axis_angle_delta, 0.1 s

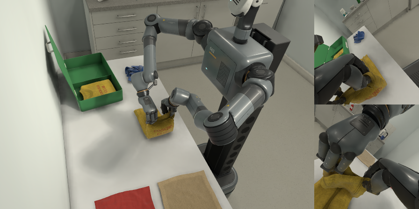R 426 -55 158, -1 12 -99, -6 99 12, 0, tips 18 43 121, 25 59 125, 6 58 124, -13 53 121. L 314 -59 157, -1 12 -99, -5 99 12, 0, tips 18 -43 121, 25 -60 124, 6 -59 124, -13 -55 121. Base. Camera 768 720 1106, -31 -64 -70, -92 38 5

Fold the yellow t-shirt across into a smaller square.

right position: 0.3 -2.9 0.0; rotation: 0.98 0.19 -0.01 1.6; thumb: 0.2 1.8 -0.8; index: -0.1 -1.4 -0.6; middle: 0.0 -0.7 -0.3; ring: 0.0 0.0 0.0
left position: 0.2 -2.9 0.0; rotation: 0.99 -0.11 -0.02 1.5; thumb: 0.2 -1.6 -0.7; index: -0.1 1.4 -0.5; middle: 0.0 0.7 -0.3; ring: 0.0 0.0 0.0
base: 0.0 0.0 0.0
